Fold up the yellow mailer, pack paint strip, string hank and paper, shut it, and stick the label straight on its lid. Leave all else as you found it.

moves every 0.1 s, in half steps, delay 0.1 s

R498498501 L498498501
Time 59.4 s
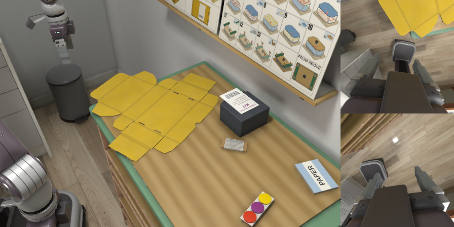C542 R423676342500600500514500401094e383567369 L395657508501600500513500401094e359540505

R498480501
R497452502
R497436502 L497500502
R497438502
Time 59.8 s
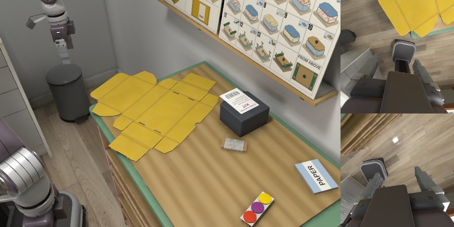C542 R423668342500600499513500401094e381562371 L396657508501600500513500401094e359540505

R497456502
R498480501
hold
hold
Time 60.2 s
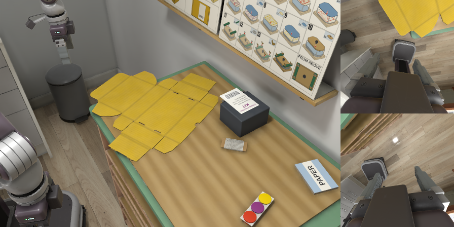C542 R423662342500600500513500401094e379559372 L395657508501600500513500401094e359540505

hold
hold
R498496504
R496494505
R495496503
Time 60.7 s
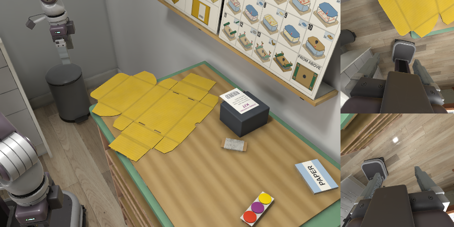C542 R423662342499600500513500401094e379559372 L395657508501600500513500401094e359540505

hold
hold
hold
B504496504
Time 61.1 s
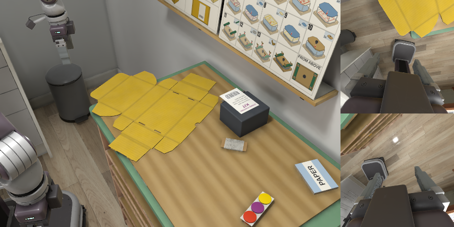C542 R422662342499600500513500401094e379558372 L395657508501600500513500401094e359540505

R497496502 B512490513
B522482523
B530475531
B538469539
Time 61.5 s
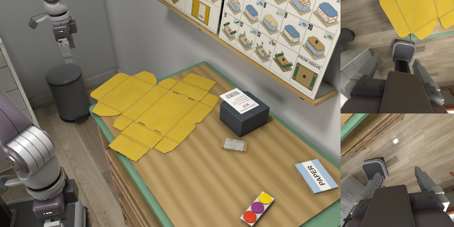C542 R437661344500600499520499402094e393558371 L400657508501600500519500402094e365540503

B544465546
B548462550
B549461552
B550460552
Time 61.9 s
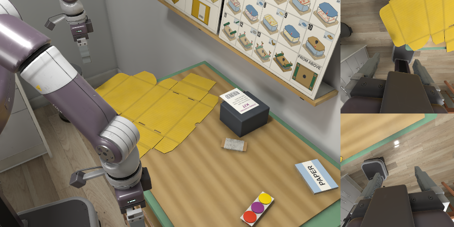C542 R471662350500600500532500405094e418558371 L413657508501600500532500405094e375540499

B549461550
B545464547
B539468542
B533473535
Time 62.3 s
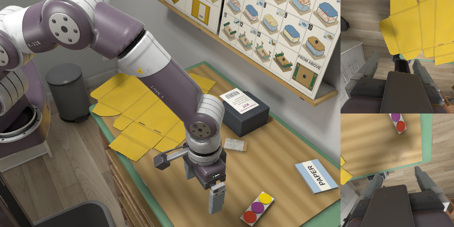C542 R507663363499600500546500411094e453558376 L427657510500600501545500411094e391540496

B526479527
B516487517
B507494508
hold
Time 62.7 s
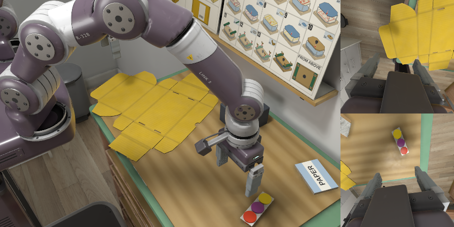C542 R524662371499600499552500415094e471558381 L434657512500600500552500414094e400540495

hold
hold
hold
hold
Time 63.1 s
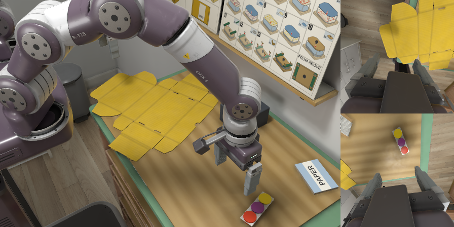C542 R523662371500600499552500415094e472558381 L432657512501600501552500414094e400540495

hold
hold
hold
R496500501 L496502501
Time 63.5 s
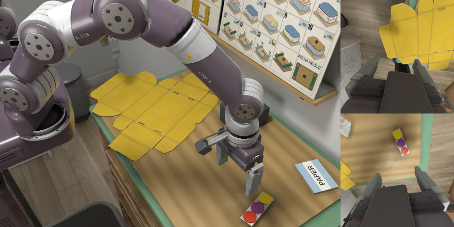C542 R524662371500600499552500415094e472558381 L433657512501600501552500414094e400540495

R498514501e503518501 L498516501e501518502
R500532500e501536502 L498532501e500534500
R498544501e500546500 L498544501e501544502
R498546501e503546501 L497548499e504546502
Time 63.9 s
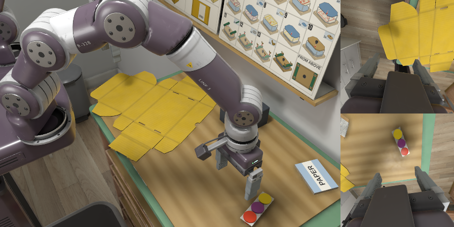C542 R524669371499600499552500415094e473565381 L433664512501600500552500414094e401547495

R496544501e503544501 L497546499e504546502
R496536501e500540500 L497536499e499540498
R497518499e496528501 L498520501e493528497
hold
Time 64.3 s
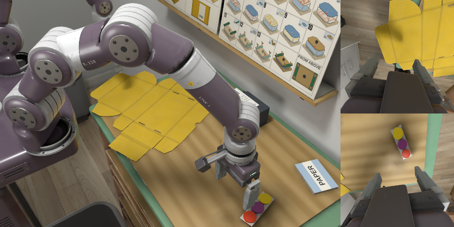C542 R524677371500600499552500415094e472573381 L433672512501600501552500414094e400555495

hold
hold
hold
hold
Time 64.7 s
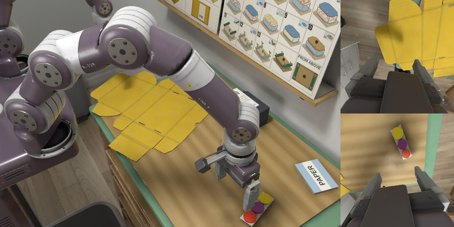C542 R524677371500600499552500415094e472573381 L433672512501600500552500414094e400555495

R485500527502492499500 L488504503500498500492
R469502554504482499500 L479508504500494500485
R456504578506474498500 L477510506500492500500
R449506592508468497496 L477510506500492500491
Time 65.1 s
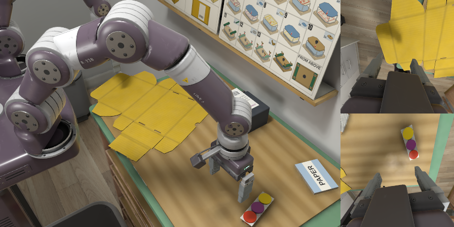C542 R520677379500600501559501420094e471571384 L431673513500600500554500416079e400555496

R446508599509464499500 L477512506500492500500
R445508602510464501500 L476512504501492502488
R444506603512464499500 L473514506503492501500
R442506604512464499497 L470514506502490499489
